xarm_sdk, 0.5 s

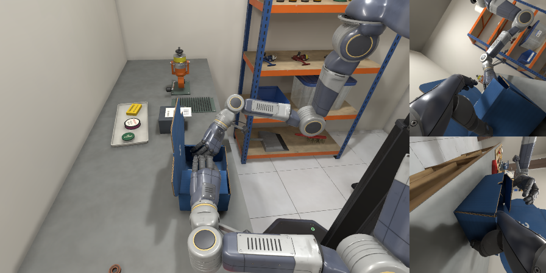R 542 -102 25, 68 2 -73, -5 100 -2, 4, tips 17 35 125, 20 54 124, 4 54 125, -13 54 122, -27 52 109. L 511 89 111, 27 -72 -64, 21 70 -69, 96, tips 15 12 123, 21 -105 124, 4 -106 125, -13 -106 122, -28 -103 103. Base. Camera 487 532 616, 4 -79 -61, -100 -6 1
right.set_servo_cartesian([541.6, -101.5, 25.0, -178.5, 43.0, -176.1])
right.set_gripper_position(35)
right.move_thumb(16.9, 34.8, 124.6)
right.move_index(20.4, 53.8, 124.4)
right.move_middle(3.8, 53.8, 125.0)
right.move_ring(-12.6, 53.6, 121.6)
right.move_little(-27.4, 52.3, 109.0)
left.set_servo_cartesian([511.4, 88.7, 111.2, -133.1, 19.8, -177.0])
left.set_gripper_position(850)
left.move_thumb(14.5, 11.9, 122.6)
left.move_index(21.4, -105.4, 124.3)
left.move_middle(3.9, -106.4, 125.4)
left.move_ring(-13.0, -106.2, 121.6)
left.move_little(-28.4, -103.4, 102.8)
base.move(0.0, 0.0, 0.0)

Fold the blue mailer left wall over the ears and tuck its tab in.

right.set_servo_cartesian([538.7, -99.8, 15.3, -178.9, 41.8, -176.2])
right.set_gripper_position(0)
right.move_thumb(26.2, 59.7, 114.6)
right.move_index(20.0, 44.9, 120.5)
right.move_middle(4.2, 48.9, 122.9)
right.move_ring(-12.3, 51.5, 120.8)
right.move_little(-26.6, 51.1, 108.2)
left.set_servo_cartesian([511.6, 84.2, 107.6, -133.0, 19.8, -177.0])
left.move_thumb(16.8, 7.2, 124.1)
left.move_index(21.4, -107.0, 123.8)
left.move_middle(3.9, -102.5, 125.9)
left.move_ring(-12.9, -103.3, 122.1)
left.move_little(-29.0, -101.0, 104.1)
